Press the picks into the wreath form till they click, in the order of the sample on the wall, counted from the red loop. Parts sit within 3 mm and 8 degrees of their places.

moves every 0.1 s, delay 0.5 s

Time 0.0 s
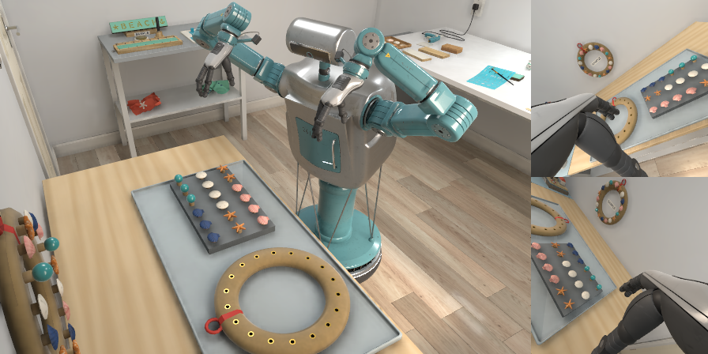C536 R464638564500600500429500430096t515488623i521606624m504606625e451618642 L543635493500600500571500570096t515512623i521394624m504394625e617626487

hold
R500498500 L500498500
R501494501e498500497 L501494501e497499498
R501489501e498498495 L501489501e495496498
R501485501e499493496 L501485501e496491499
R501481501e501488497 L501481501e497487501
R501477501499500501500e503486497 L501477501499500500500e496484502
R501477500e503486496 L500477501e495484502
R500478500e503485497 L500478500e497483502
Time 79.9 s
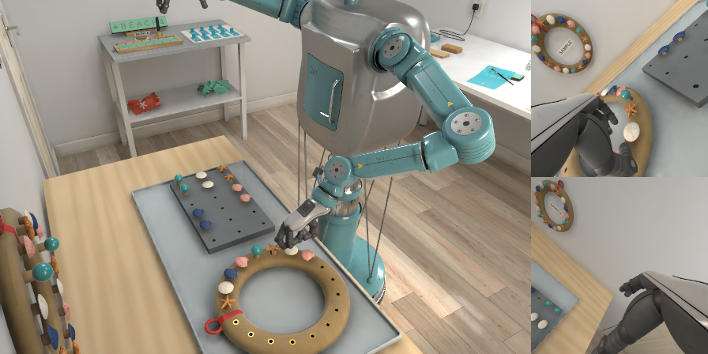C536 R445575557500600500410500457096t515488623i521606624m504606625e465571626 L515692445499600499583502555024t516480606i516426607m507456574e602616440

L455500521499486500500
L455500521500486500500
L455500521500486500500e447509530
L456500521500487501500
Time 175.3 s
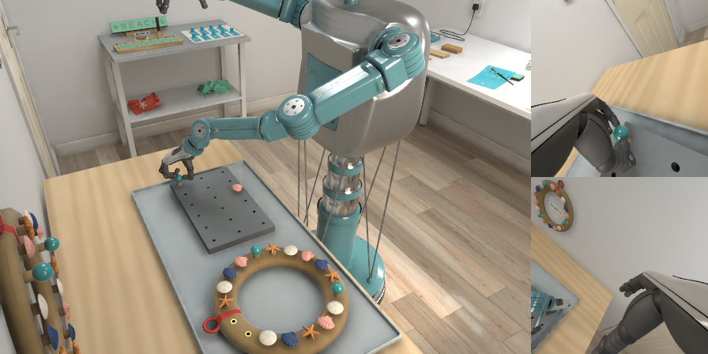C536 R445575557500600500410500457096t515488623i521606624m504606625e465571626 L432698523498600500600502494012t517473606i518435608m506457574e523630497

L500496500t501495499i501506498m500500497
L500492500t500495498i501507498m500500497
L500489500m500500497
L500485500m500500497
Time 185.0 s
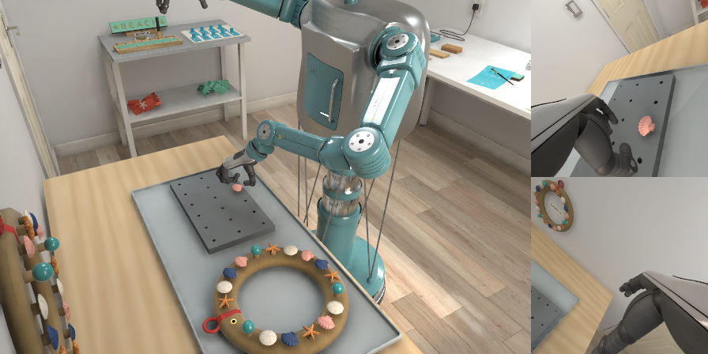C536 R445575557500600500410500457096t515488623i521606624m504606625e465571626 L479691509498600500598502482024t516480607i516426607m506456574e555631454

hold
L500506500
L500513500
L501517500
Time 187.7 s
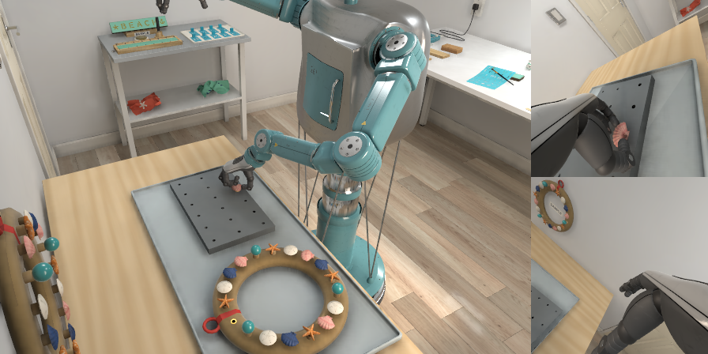C536 R445575557500600500410500457096t515488623i521606624m504606625e465571626 L479701515498600500597502476014t517473606i517432608m507456568e554636458

L500496500
hold
hold
L500493495500498500500
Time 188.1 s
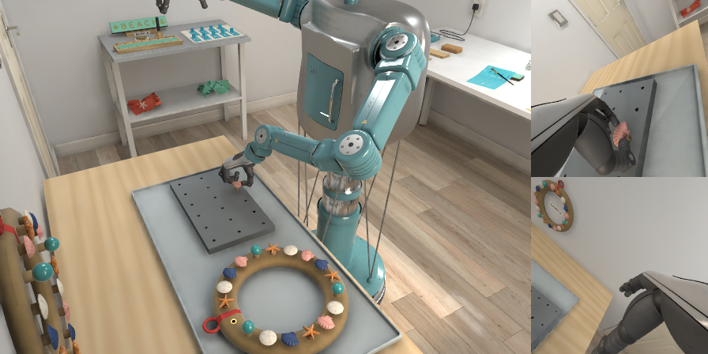C536 R445575557500600500410500457096t515488623i521606624m504606625e465571626 L479695514498600500597502476014t517473606i518432608m507456567e553633456

L500486488500496500500
L500484477500492500500
L501486467500489500500
L502491457501487500500
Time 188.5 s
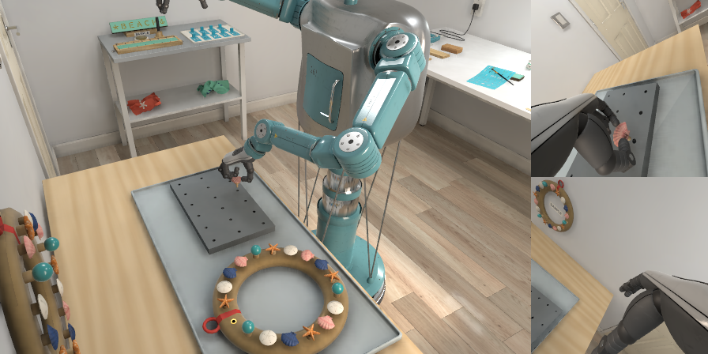C536 R445575557500600500410500457096t515488623i521606624m504606625e465571626 L479693515498600500597502476014t517473606i518432608m507456567e553632456

L502495451500486500500
L502498449500486500500e519489487
L502499448500486500500
L502500448500486500500
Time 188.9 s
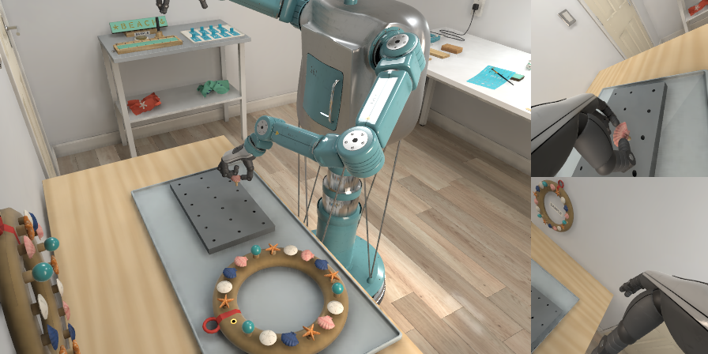C536 R445575557500600500410500457096t515488623i521606624m504606625e465571626 L479688507498600500599502484014t517473606i518432608m507456567e557629452

L502501448500485500500
L501500448499485500500
L502500448499486500500
L502500448500486500500e508492495
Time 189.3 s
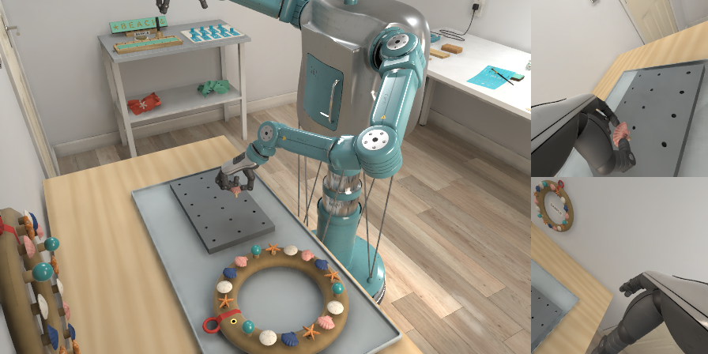C536 R445575557500600500410500457096t515488623i521606624m504606625e465571626 L479686486498600500600502505014t517473606i518432608m507456567e566625446

L502500448500485500500e505492496
L501499449500485500500
L502500448499486500500
L502500448499486500500
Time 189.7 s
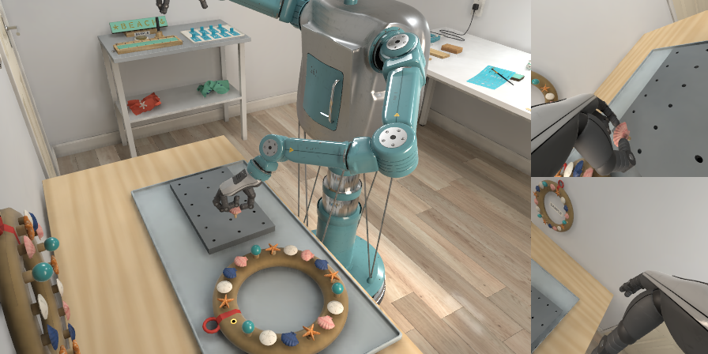C536 R445575557500600500410500457096t515488623i521606624m504606625e465571626 L480686464498600500596502527014t517473606i518432608m507456567e572623443

L502500448500486500500
L501500449500485500500
L501500448499485500500
L502501448499486500500
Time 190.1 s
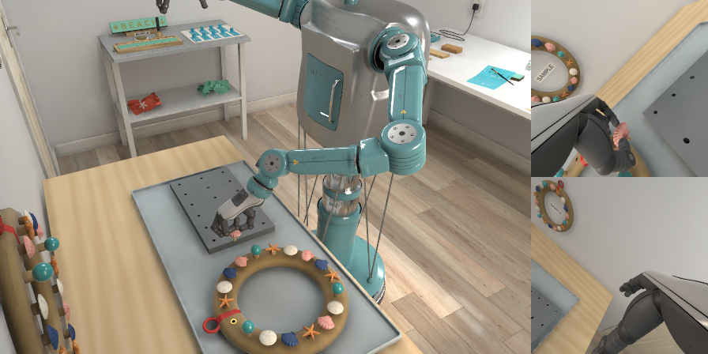C536 R445575557500600500410500457096t515488623i521606624m504606625e465571626 L481686441499600500588501547014t517473606i518432608m507456567e573620442

L502502450499486500500e481498505
L501506456499487500500
L501510463499489500500
L501514476500492500500
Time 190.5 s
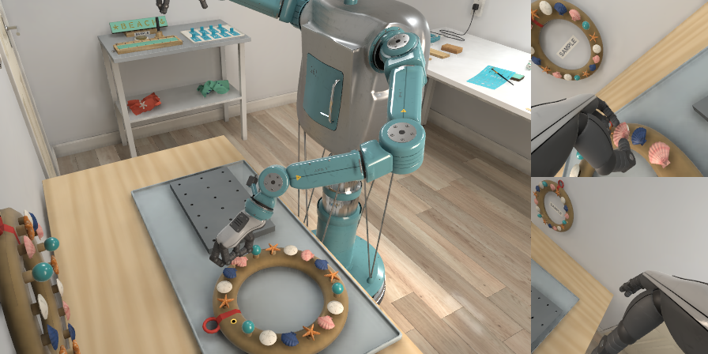C536 R445575557500600500410500457096t515488623i521606624m504606625e465571626 L481686418499600499576501565014t517473606i518432608m507456567e570620443

L500514487500495500500
L500509495
hold
hold
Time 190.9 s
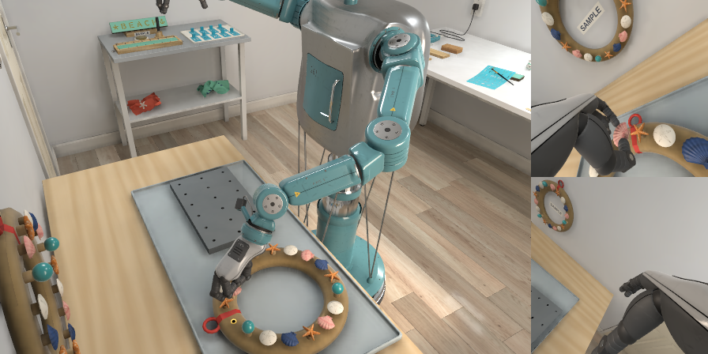C536 R445575557500600500410500457096t515488623i521606624m504606625e465571626 L482688398499600499562501579014t517473606i518432608m507456567e560621446

hold
L500505500
L499509500i500504498m500499499
L499510501
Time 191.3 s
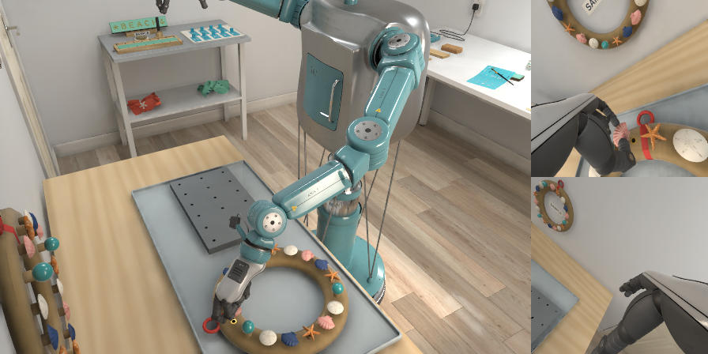C536 R445575557500600500410500457096t515488623i521606624m504606625e465571626 L482692393499600499557501583014t517473606i518432608m507456567e556622449

L500510500m500499498
L500510500m500500499
L501511500
L501512501
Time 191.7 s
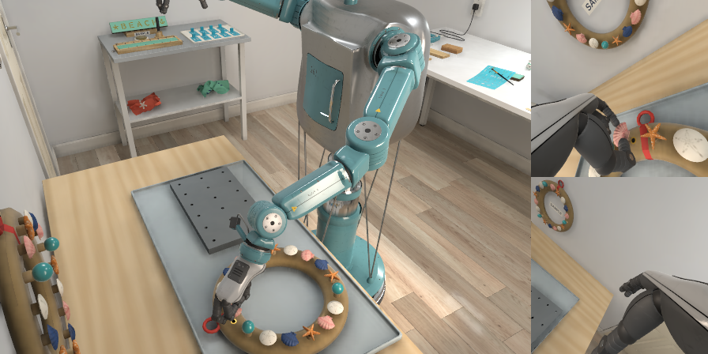C536 R445575557500600500410500457096t515488623i521606624m504606625e465571626 L482694393500600499557501582014t517473606i518432608m507456567e554623450

L502512501
L502512501500500500500i500503499
hold
L502511501500500499500
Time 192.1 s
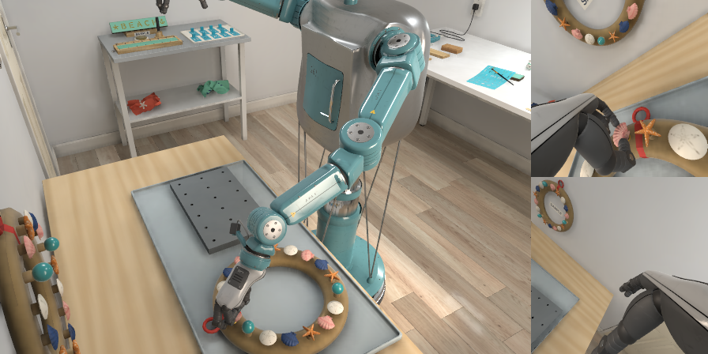C536 R445575557500600500410500457096t515488623i521606624m504606625e465571626 L482699393499600499557501582015t517474606i517433608m507455565e552625453

hold
hold
L501506500t500498500i500503500
L500501500t500499500i500501500
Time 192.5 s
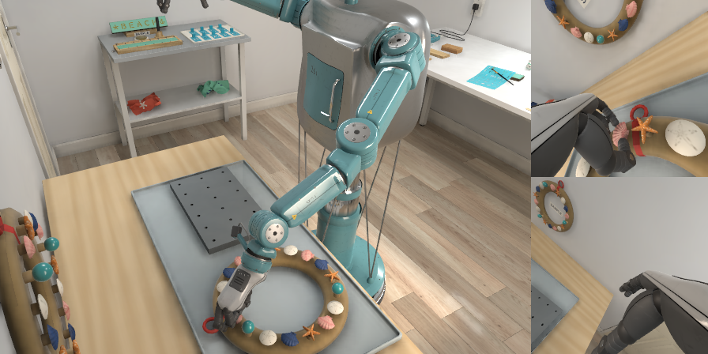C536 R446575558500600500410500457096t515488623i521606624m504606625e465571626 L482699393498600498556502583015t517474605i517432606m507455565e551626453

L500500500t500501500i500499500
Lt500502500
L499500500t500503500i500497500
L499499500t499503500i499496500
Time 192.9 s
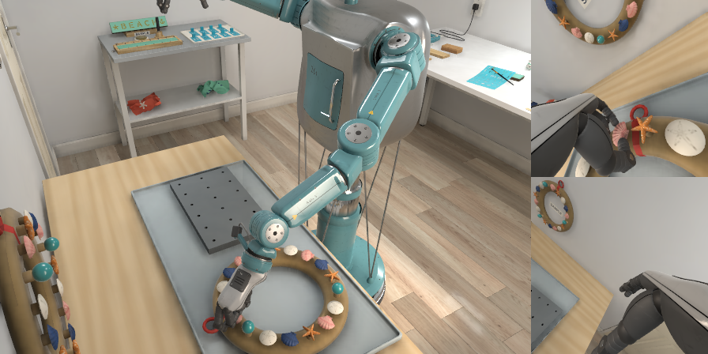C536 R446575558500600500410500457096t515488623i521606624m504606625e465571626 L482699393498600498556503583015t517473605i517432606m507455565e552626453

L499497500t499506500i499493500m500500501
L501494500t499506501i499494501m500501505
L501487500t499505501m500500506
L500479500m500500506
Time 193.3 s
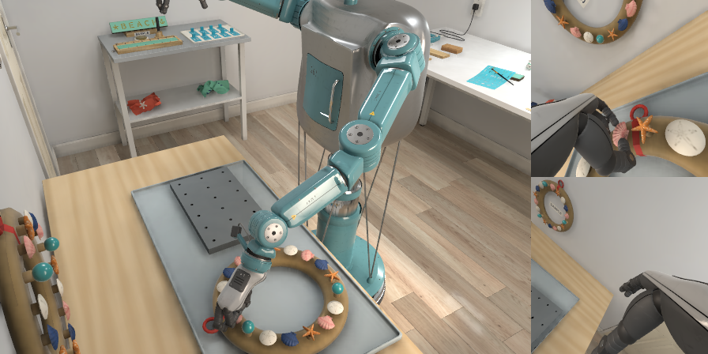C536 R445575557500600500410500457096t515488623i521606624m504606625e465571626 L482699393499600498556502583016t517475605i517432606m507455565e552626452

L501469500m500500505
L503462502t500501500e520480483
L511456505
L519455509
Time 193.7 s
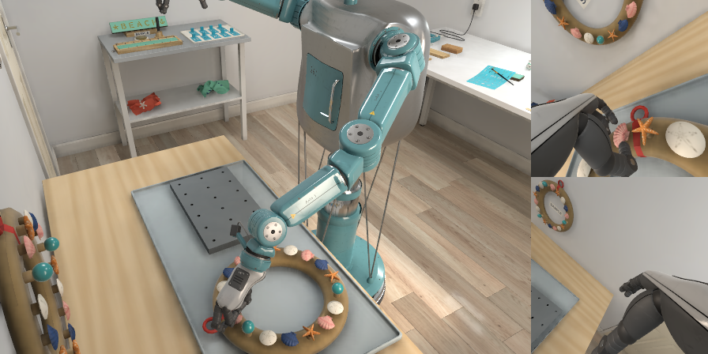C536 R445575557500600500410500457096t515488623i521606624m504606625e465571626 L482697393499600499556502583026t516481606i516424607m507456568e555624451

L526463512
L528474514
L525486513
L519494509
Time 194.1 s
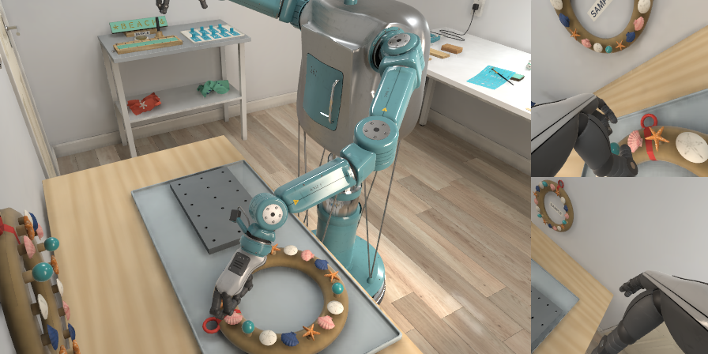C536 R445575557500600500410500457096t515488623i521606624m504606625e465571626 L483683394499600498556502582028t516482606i516424607m507456574e564617443

L511499505
hold
hold
hold
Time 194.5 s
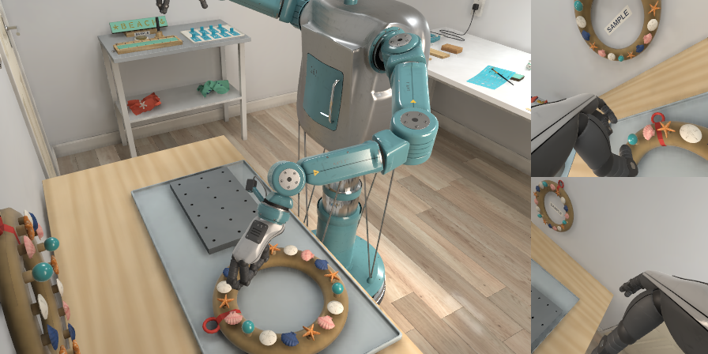C536 R445575557500600500410500457096t515488623i521606624m504606625e465571626 L494669399499600498556503583028t516483606i516424607m507456574e580611438

hold
hold
hold
hold
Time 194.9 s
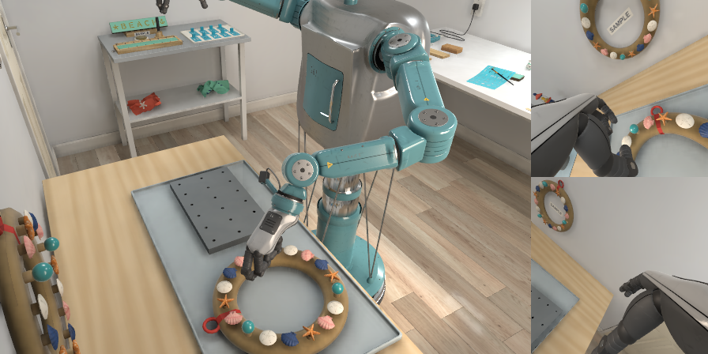C536 R445575557500600500410500457096t515488623i521606624m504606625e465571626 L498668401499600498556502583028t516483606i516424607m507456574e583610438

hold
hold
hold
hold
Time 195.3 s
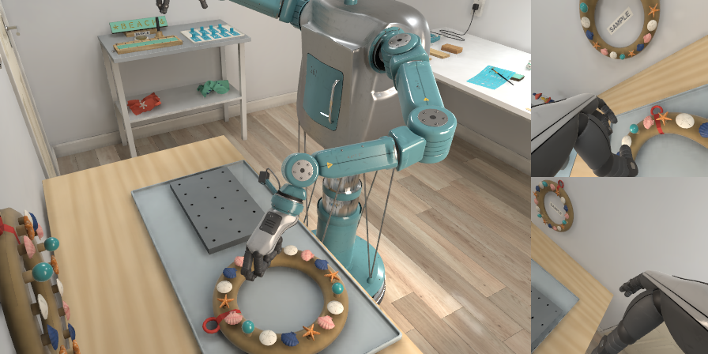C536 R445575557500600500410500457096t515488623i521606624m504606625e465571626 L498668400499600499556502583028t516483606i516424607m507456574e583610438

hold
hold
hold
hold
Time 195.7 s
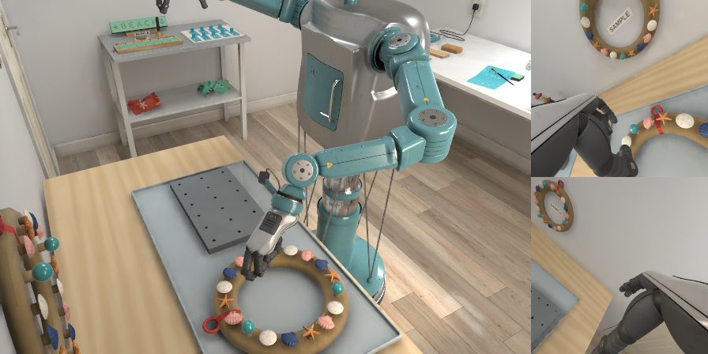C536 R445575557500600500410500457096t515488623i521606624m504606625e465571626 L498668400499600499556502583028t516483606i516424607m507456574e583610438

done
